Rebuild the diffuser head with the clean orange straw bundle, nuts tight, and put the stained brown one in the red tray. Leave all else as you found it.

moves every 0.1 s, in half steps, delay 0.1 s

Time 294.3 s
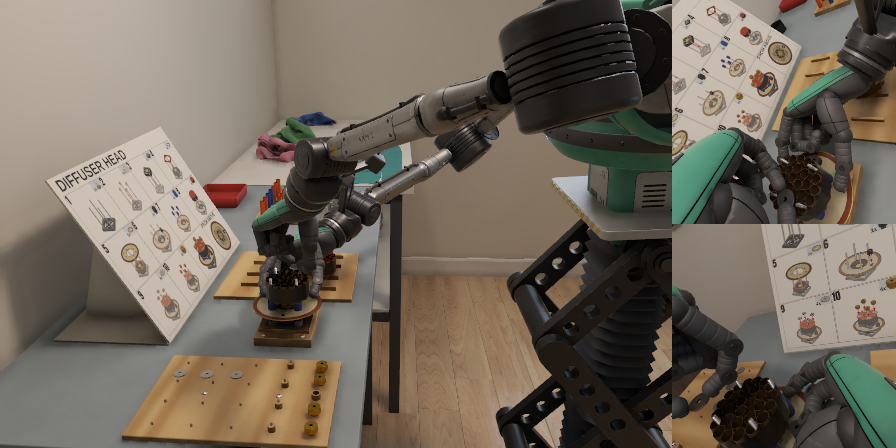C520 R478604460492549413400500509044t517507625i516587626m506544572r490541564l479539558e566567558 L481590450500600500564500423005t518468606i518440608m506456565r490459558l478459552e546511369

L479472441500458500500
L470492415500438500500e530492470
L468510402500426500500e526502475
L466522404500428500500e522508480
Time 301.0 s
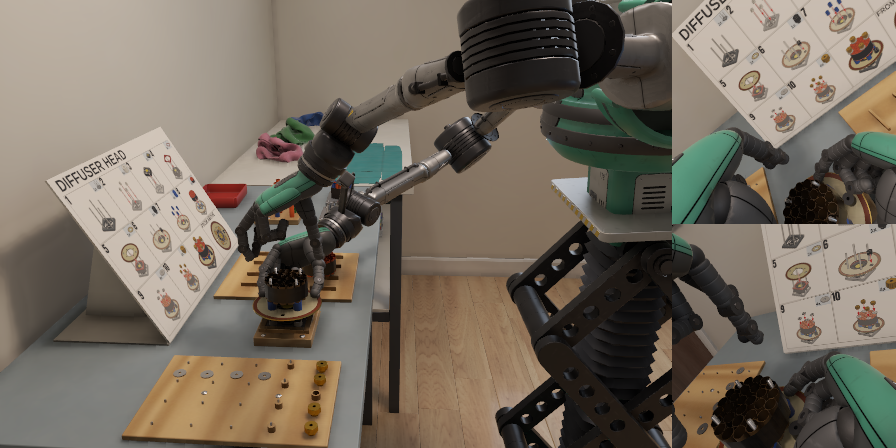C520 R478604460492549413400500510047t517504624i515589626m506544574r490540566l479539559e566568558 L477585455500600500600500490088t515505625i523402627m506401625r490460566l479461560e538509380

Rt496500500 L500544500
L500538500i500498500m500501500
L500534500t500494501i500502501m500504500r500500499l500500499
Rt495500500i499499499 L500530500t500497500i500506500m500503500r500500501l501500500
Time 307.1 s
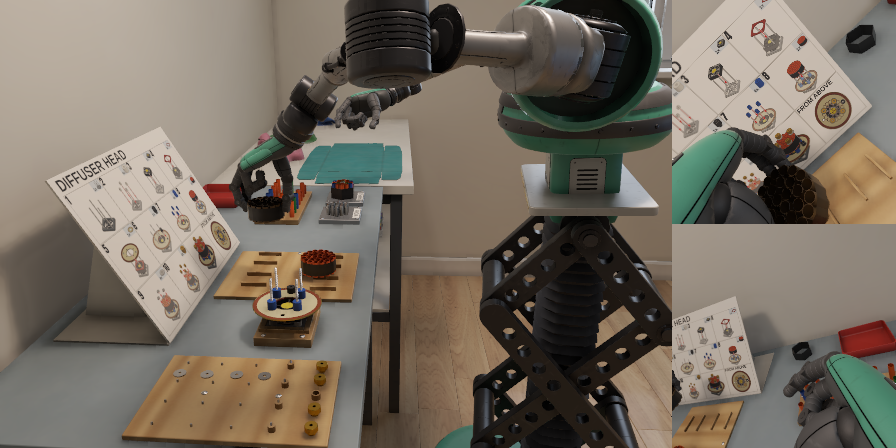C520 R511561605474550417404500529046t515505624i515588625m506544574r490540566l479539559e628513636 L463580516500600500596500471059t515491624i524416625m506417625r490457556l478459551e506507435

B533436442
B533436442
B533438444
Lt502485499 B532441447
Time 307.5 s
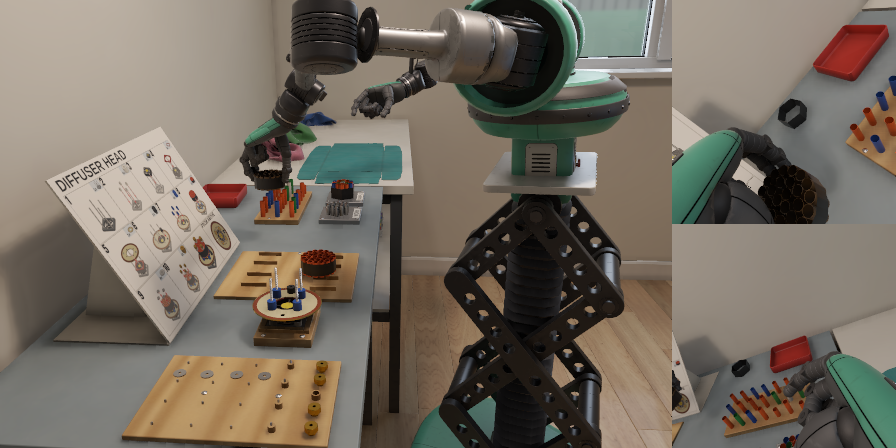C520 R524561648461550422411500545046t515505624i515588625m506544574r490540566l479539559e644513659 L462581568500600500589500455059t515491624i524416625m506417625r490457556l478459551e491507481

B530445450
B527450455
R501496496 B524456460
B520463467
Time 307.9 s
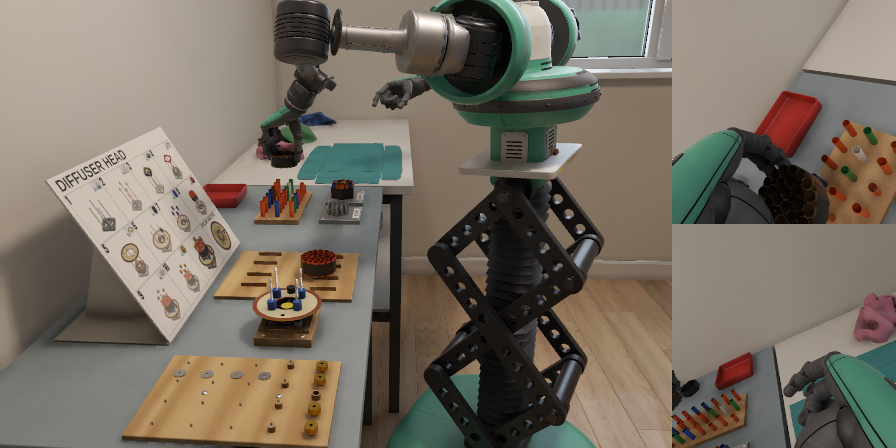C520 R540562683451549428418500557046t515505624i515588625m506544574r490540566l479539559e660513675 L467581612500600500582500443059t516491624i524416625m506417625r490457556l478459551e483507519

B516471473
B512480481
B507489489
hold
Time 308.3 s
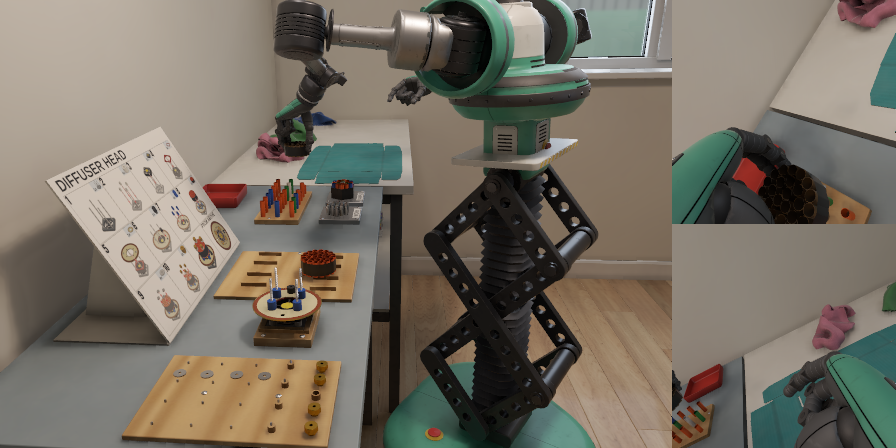C520 R550561699446549432422500562046t515505624i515588625m506544574r490540566l479539559e667513681 L472580634500600500578500437059t516491624i524416625m506417625r490457556l478459551e482507536

hold
hold
hold
hold
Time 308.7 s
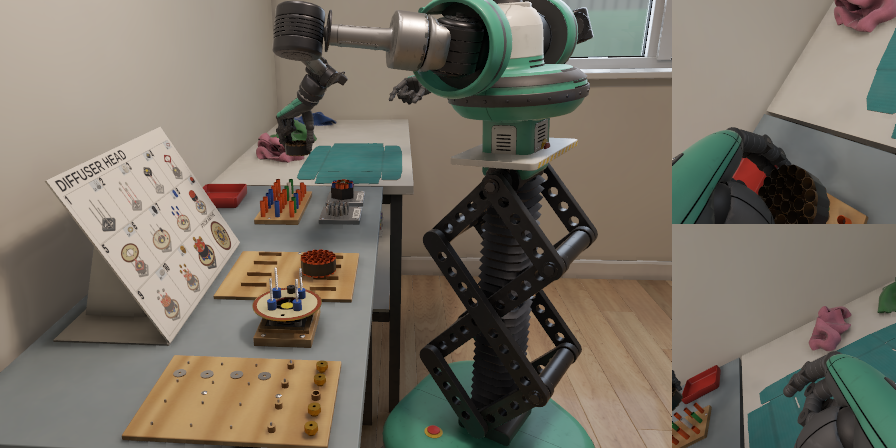C520 R550561698446550432422500563046t515505624i515588625m506544574r490540566l479539559e667513681 L472580633500600500578500437059t516491624i524416625m506417625r490457556l478459551e482507536

Lt499485499
hold
hold
hold
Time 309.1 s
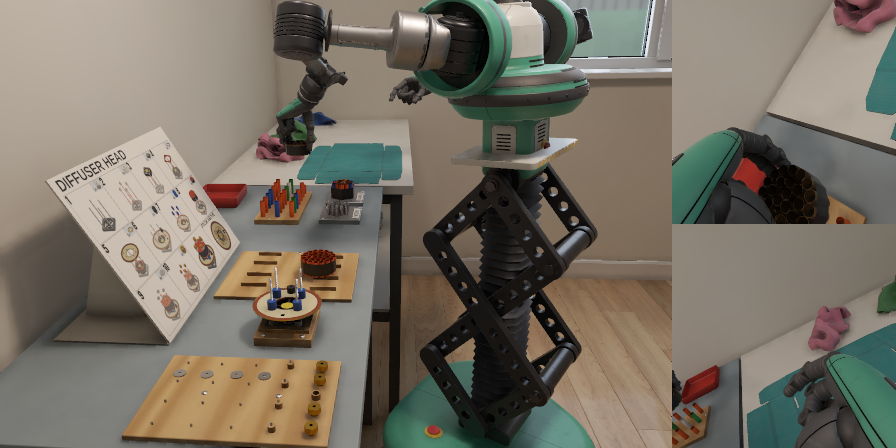C520 R550561699446550432422500563046t515505624i515588625m506544574r490540566l479539559e667513681 L472580634500600500578500437059t515491624i524416625m506417625r490457556l478459551e482507536

hold
L474500499500492500500
L446500499500484500500
L417498496500476500500
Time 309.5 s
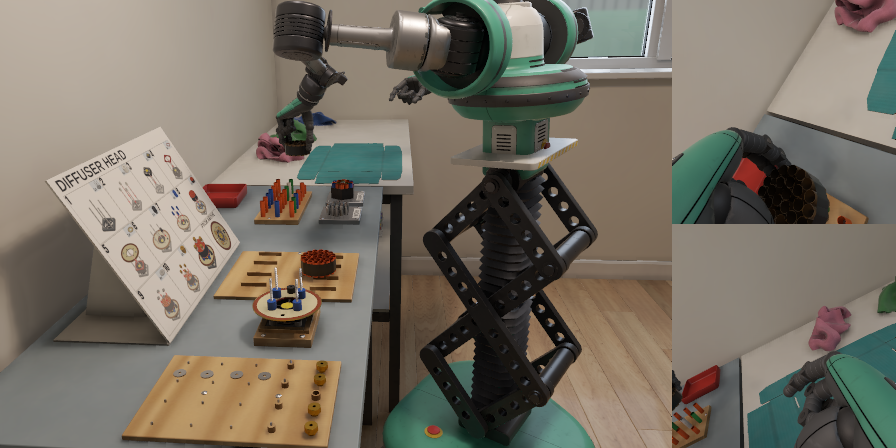C520 R550561699446550432422500563046t515505624i515588625m506544574r490540566l479539559e667513681 L470580633500600500579500439059t515491624i524416625m506417625r490457556l478459551e482507536

L400498494500472500500
L391498492500468500500e500504521
L390498494500468500500e501502530
L389498495500466503500
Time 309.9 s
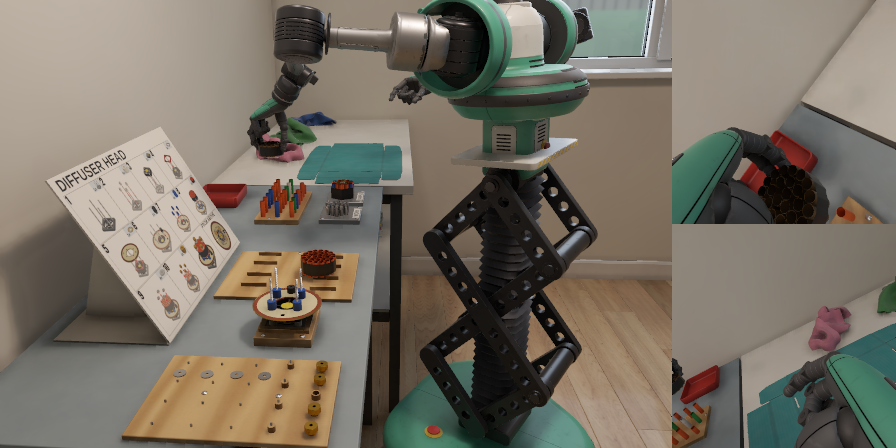C520 R550561699446550432422500563046t515505624i515588625m506544574r490540566l479539559e667513681 L451580632501600500589499455059t515491624i524416625m506417625r490457556l478459551e482508539

L390498494500466503500
L395496495500468503500
L400498494502472501500
L419498497502476501500
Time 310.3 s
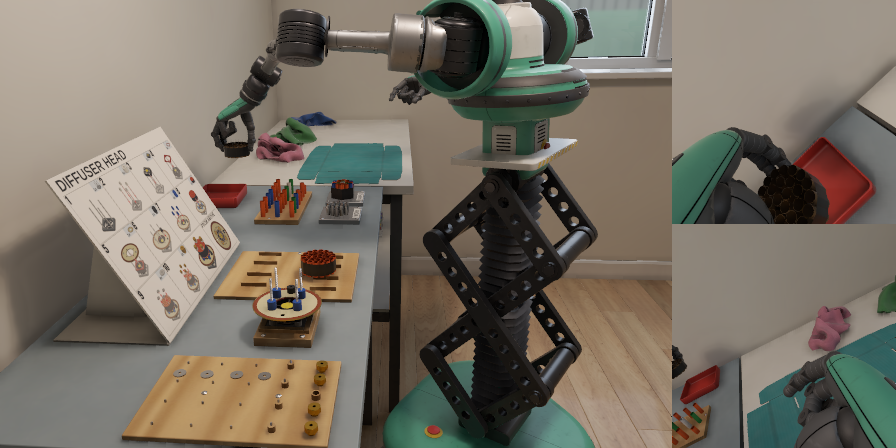C520 R550561699446550432422500563046t515505624i515588625m506544574r490540566l479539559e667513681 L429580631501600500597499477059t515491624i524416625m506417625r490457556l478459551e482511547

L443498496499482502500
L470498498499490502500
L490500499
hold
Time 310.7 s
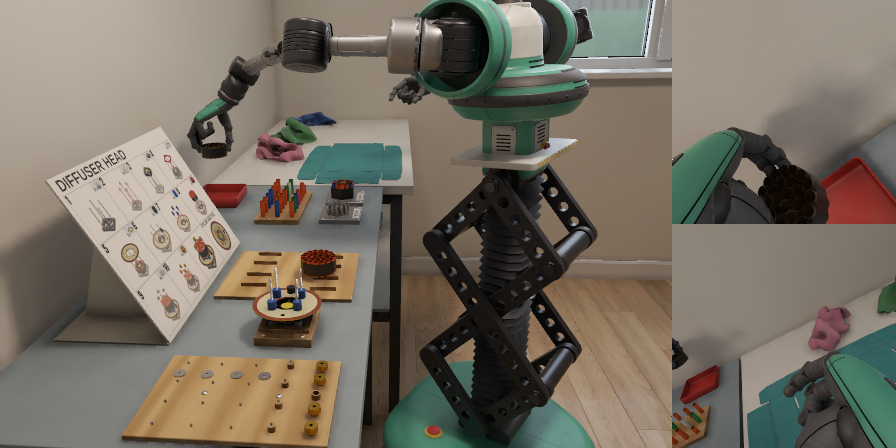C520 R550561699446550432422500563046t515505624i515588625m506544574r490540566l479539559e667513681 L416580630501600500600499491059t515491624i524416625m506417625r490457556l478459551e484515556

Lt501486499
R500500500
R500510500e499506502 L500510500e497526495
R500528500e497522503 L502530501e493566489
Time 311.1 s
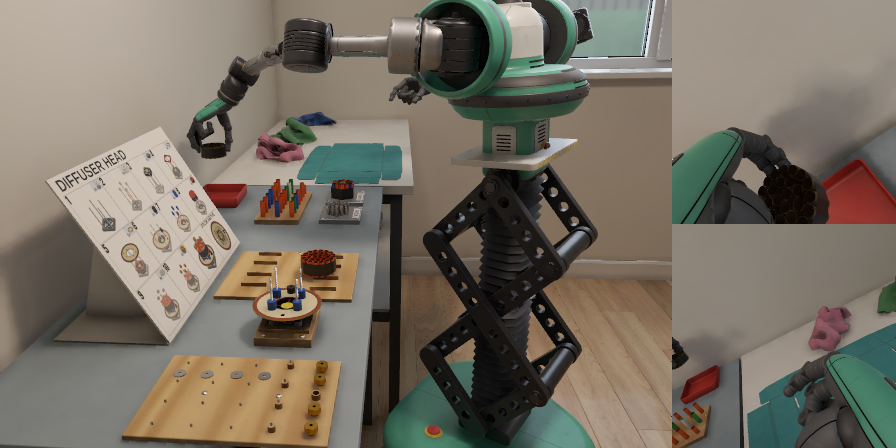C520 R550561699446550432422500563046t515505624i515588625m506544574r490540566l479539559e667513682 L416580630500600500600500491059t515491624i524416625m506417625r490457556l478459551e484516555

R500546500498500499500e497536503 L500552500e492596488
R497554500e496546505 L499558502e492604491
R499550502e499546502 L497552500e494596492
R500540500e500540500 L500542500500500500500e494582492
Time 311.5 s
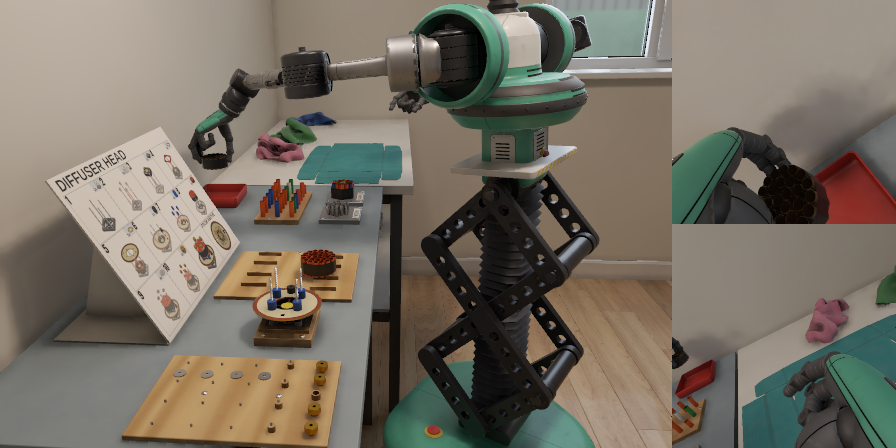C520 R550570699446550432422501563046t515505624i515588625m506544574r490540566l479539559e666519682 L416589630501600500600499491059t515491624i524416625m506417625r490457556l478459551e483531554

R501536498e500538500 L502536501e494576495
R501540498e500542500 L503538500e495584496
R500534500e503542497 L500532500e497588497
R500520500502500501500e505532494 L500518500e500580500
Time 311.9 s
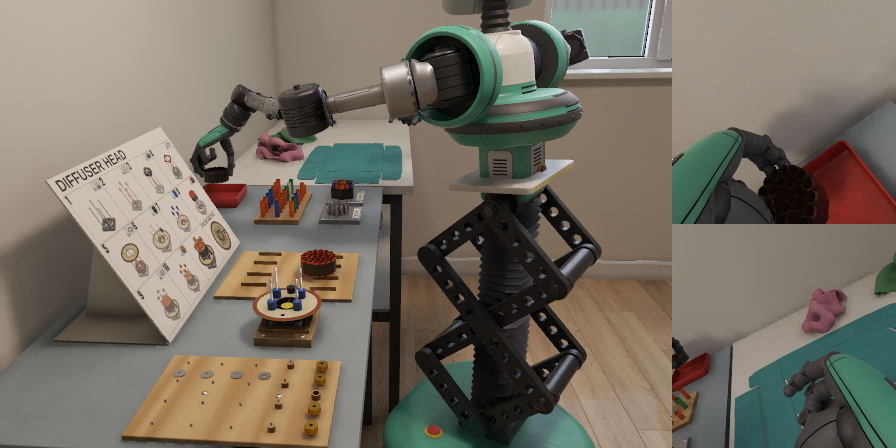C520 R550580699446550432422501563046t515505624i515588625m506544574r490540566l479539559e666530682 L416599630501600500600499491059t515491624i524416625m506417625r490457556l478459551e482553552

R501504498 L500502500e506552502
L500494500502500501500
L503494500
hold
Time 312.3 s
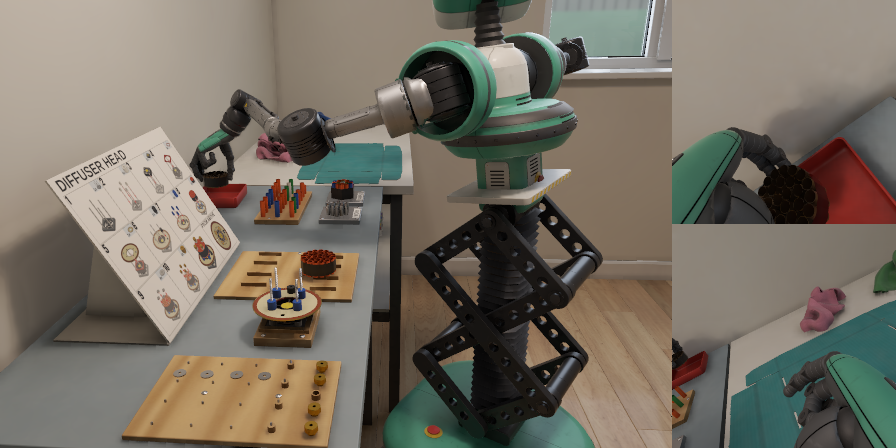C520 R550581699445550433422500563046t515505624i515588625m506544574r490540566l479539559e667532681 L415599630500600500600500491059t515491624i524416625m506417625r490457556l478459551e482560553

hold
L508518509
L514530514
L514538512
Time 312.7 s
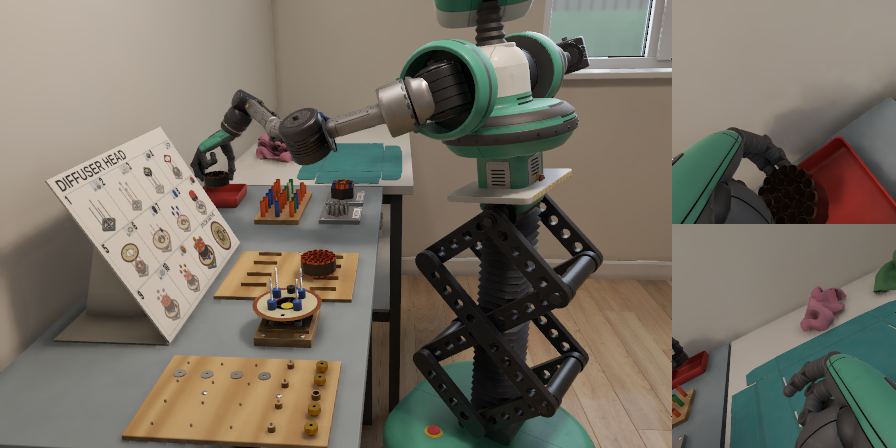C520 R550581699446550432422500563046t515505624i515588625m506544574r490540566l479539559e667532681 L417602631500600500600500491059t515491624i524416625m506417625r490457556l478459551e483561554

L505536504
L500536500
L500530500
L500522500
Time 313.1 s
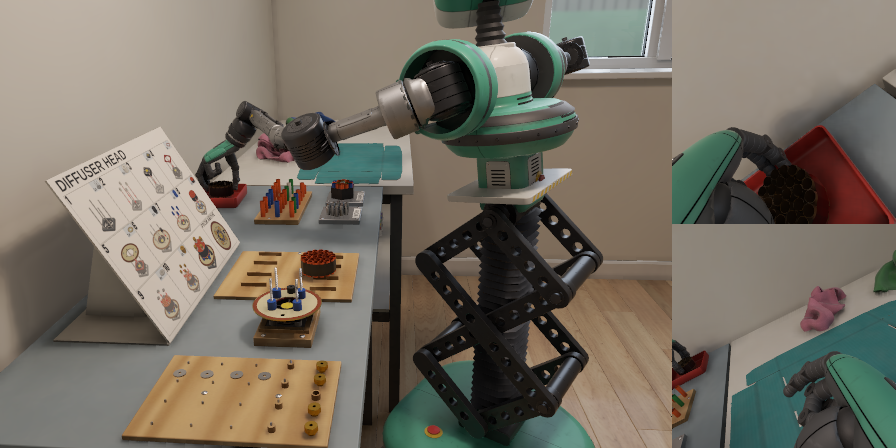C520 R550581699446550432422500563046t515505624i515588625m506544574r490540566l479539559e667532681 L418608632500600500600500491059t515491624i524416625m506417625r490457556l478459551e484563554

L500516500
L501508498
L501504498
hold
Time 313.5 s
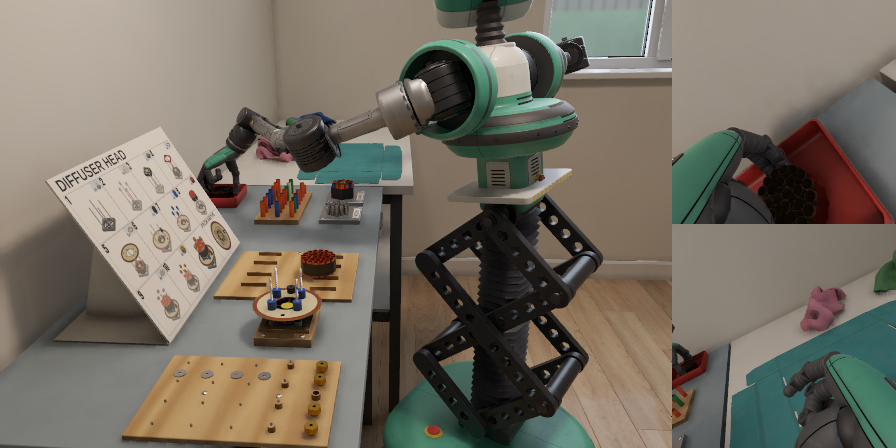C520 R550581699446550432422500563046t515505624i515588625m506544574r490540566l479539559e667532681 L418611632500600500600500491059t515491624i524416625m506417625r490457556l478459551e484564554

hold
Lt500493500i500503500m500504500
Lt500501500i500501500m500501500
Li500499500m500499500
Lt500501500i500498500m500498500
Lt500501500i500497500m500497500
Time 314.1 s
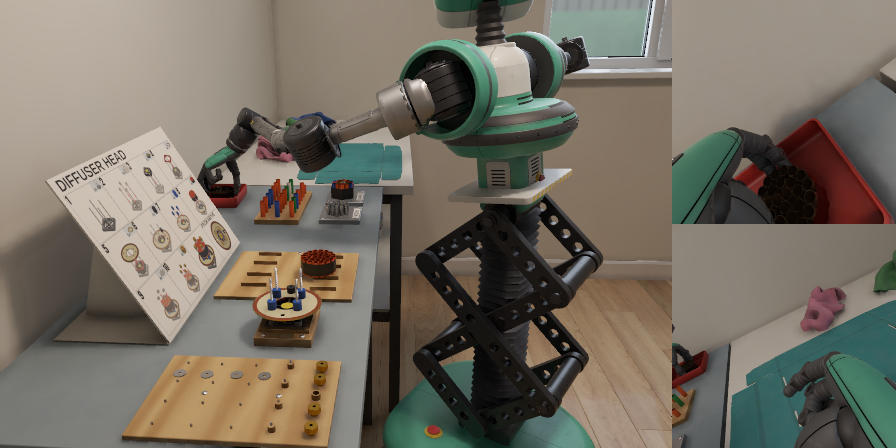C520 R550581699446550432422500563046t515505624i515588625m506544574r490540566l479539559e667532681 L418612632500600500600500491062t515493624i524416625m506416625r490457556l478459551e484564554

Lt500502500i500497500m500497500
Lt500504500i500495500m500495500r500502504l500500502
Ll500501503
Lr500502507l501502506
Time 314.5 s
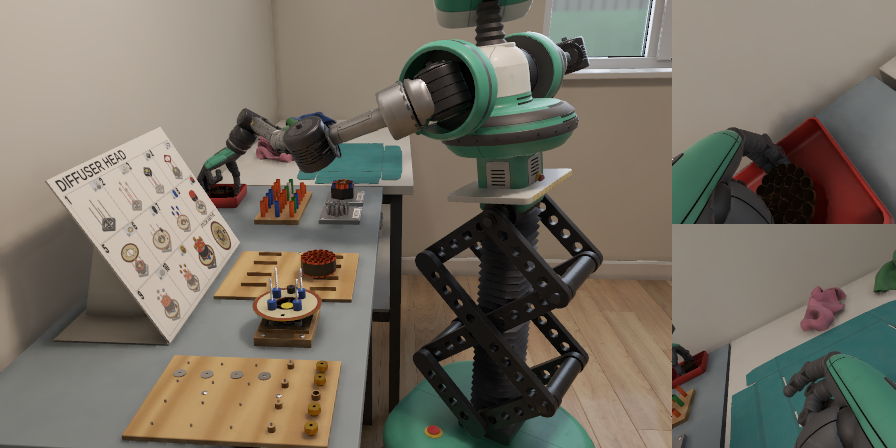C520 R550581699446550432422500563046t515505624i515588625m506544574r490540566l479539559e667532681 L418612632500600500600500491067t515495624i524412625m506412625r490457556l478459551e484565554

Lr500500504l500501504
Lm500498500r500500503
Lr500500502l500500502
Lr500500502
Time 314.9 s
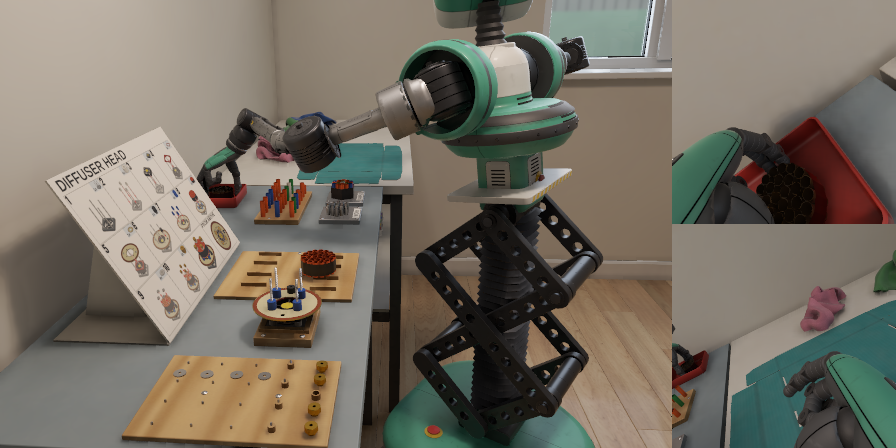C520 R550581699446550432422500563046t515505624i515588625m506544574r490540566l479539559e667532681 L418612632500600500600500491071t515496624i524410625m506411625r490459564l478460558e484565554

Lm500497500r500500502
Lt500502500r500500502l501500502
L500486500
L500462500r500501501
L500436500m500499500r500501501
L500420500m500501500
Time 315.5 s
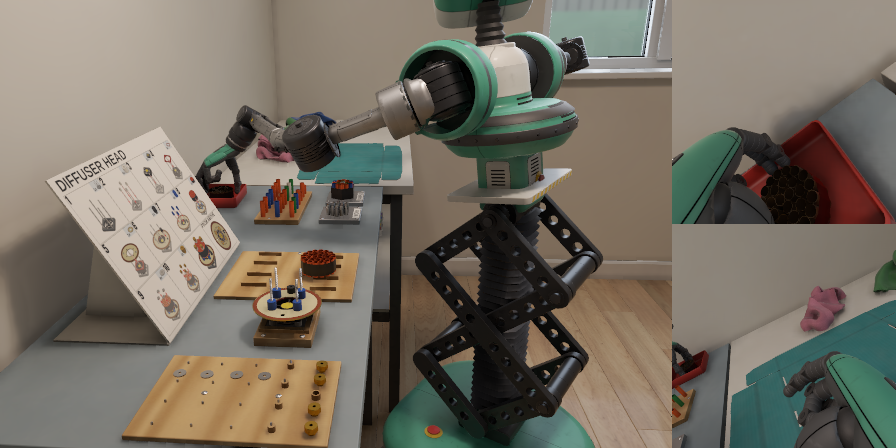C520 R550581699446550432422500563046t515505624i515588625m506544574r490540566l479539559e667532681 L418607632500600500600500491074t515497624i524410625m506408625r490459566l479460559e483562554

L514416499t500506500i500494500m500495500
L539418497t500508500i500491500m500492500e489476483
L569434493e489486473
L593456489498502499500
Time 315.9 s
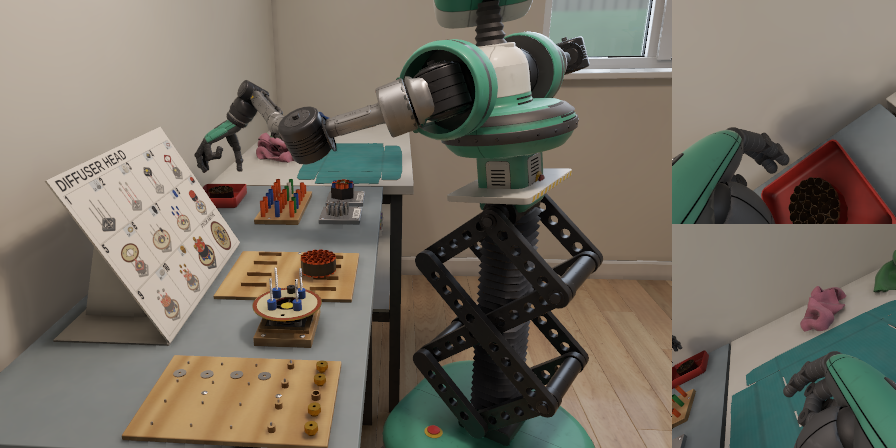C520 R550581699446550432422500563046t515505624i515588625m506544574r490540566l479539559e667532681 L423590631500600501600500491086t515504624i524403625m506403625r490460566l479460559e481558551

L604474491t500501500
L608480497498506499500
L607484507498512499500
L606488516498520499500
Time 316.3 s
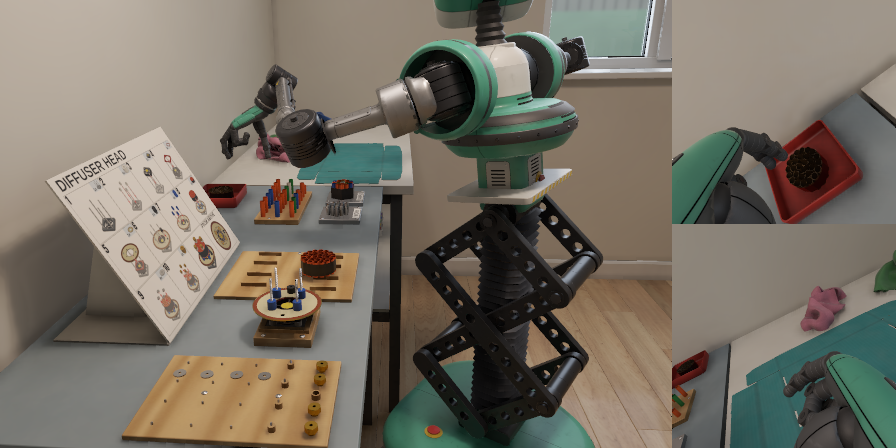C520 R550581699446550432422500563046t515505624i515588625m506544574r490540566l479539559e667532681 L444584631499600500599501488090t515506624i524401625m506400625r490460566l479460559e481561546

L606492529500528497500
L603494542500536497500e503504518
L598496551498542499500e504500527
L594498556498546499500e506502534
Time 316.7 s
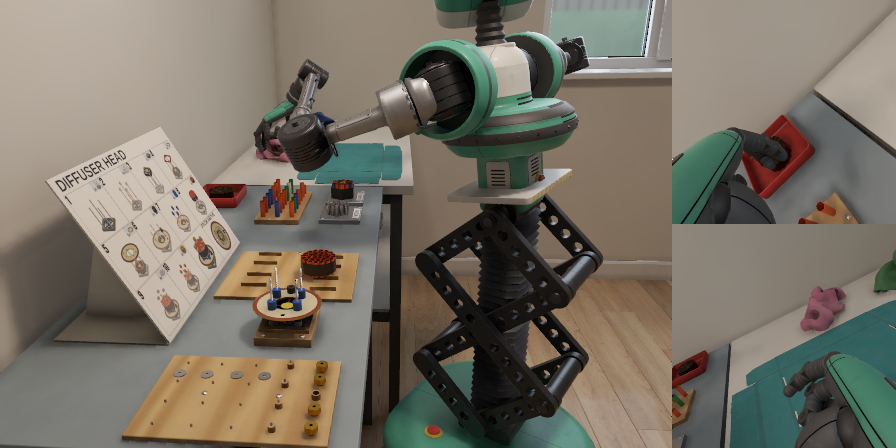C520 R550581699446550432422500563046t515505624i515588625m506544574r490540566l479539559e667532681 L462583636499600500596501471090t515506624i524401625m506400625r490460566l479460559e482562548

L592500559500546497500e509504536
L590500560500548497500
L590498560501548498500
L590500560501548498500
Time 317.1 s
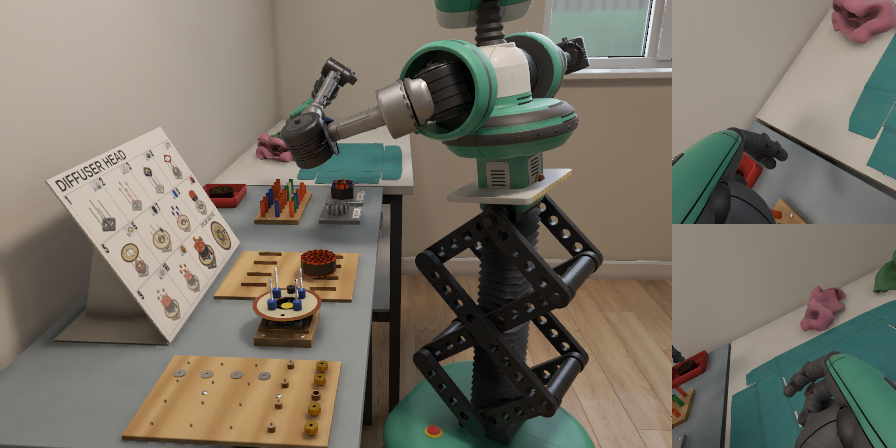C520 R550581699446550432422500563046t515505624i515588625m506544574r490540566l479539559e667532681 L481582648500600499581499441090t515506624i524401625m506400625r490460566l479460559e484562555

L589500559501546498500
L586500557500544500500
L575500550500540500500
L559498539503530500500e511494530
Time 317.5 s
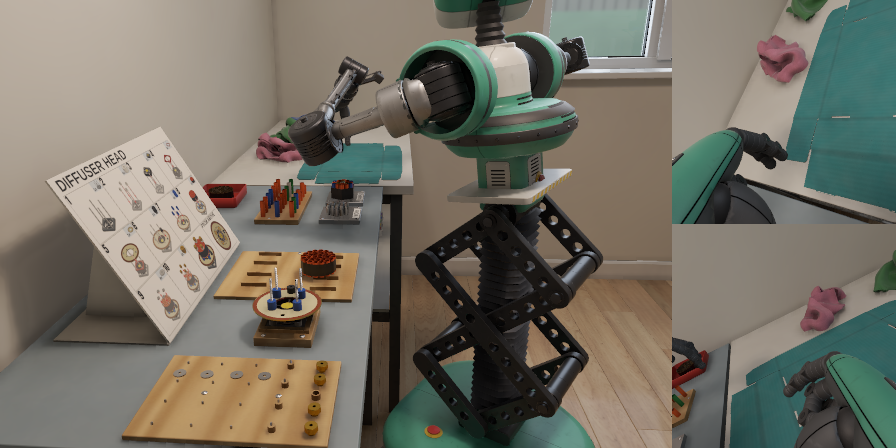C520 R550581699446550432422500563046t515505624i515588625m506544574r490540566l479539559e667532681 L500583661500600499557499418090t515506624i524401625m506400625r490460566l479460559e487563565

L538498524503520500500
hold
hold
L498500499
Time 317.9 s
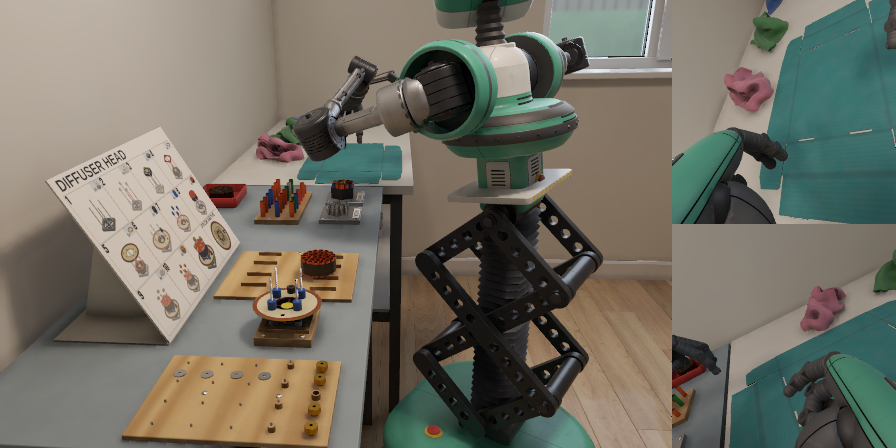C520 R550581699446550432422500563046t515505624i515588625m506544574r490540566l479539559e667532681 L508582667500600500543500410090t515506624i524401625m506400625r490460566l479460559e489562570

L500500500
B499501501
B497505505
B493512511
